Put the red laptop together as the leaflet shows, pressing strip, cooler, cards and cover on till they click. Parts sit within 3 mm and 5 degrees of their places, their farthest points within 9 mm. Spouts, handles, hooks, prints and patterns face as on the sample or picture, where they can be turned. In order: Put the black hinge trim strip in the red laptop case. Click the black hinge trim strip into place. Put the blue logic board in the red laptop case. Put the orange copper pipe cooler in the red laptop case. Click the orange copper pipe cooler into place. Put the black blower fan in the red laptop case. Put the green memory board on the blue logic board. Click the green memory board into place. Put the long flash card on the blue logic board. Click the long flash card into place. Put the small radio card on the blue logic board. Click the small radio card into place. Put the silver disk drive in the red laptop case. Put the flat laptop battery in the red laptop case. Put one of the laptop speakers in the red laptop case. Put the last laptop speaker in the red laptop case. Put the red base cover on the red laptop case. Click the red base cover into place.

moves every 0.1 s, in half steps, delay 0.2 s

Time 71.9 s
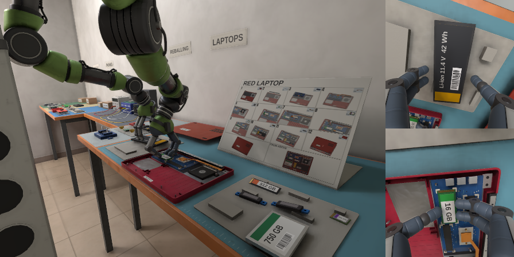C514 R468573431501600501576498566023t500478630i512518631m488518631e468478366 L445565481499600498562502578079t500549646i512453647m488452647e375478414

hold
R500496498
R500490498
R500484498
R500480498
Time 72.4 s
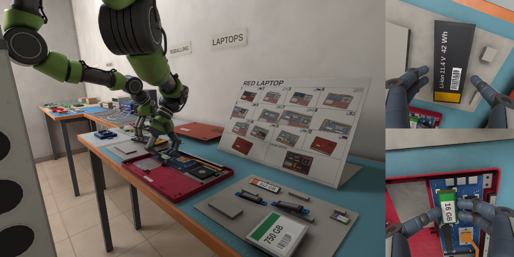C514 R468573431501600501576498566026t500478629i512521631m488521631e468478366 L445565481499600498562502578079t500549646i512453647m488452647e375478414

R500484498
hold
hold
hold
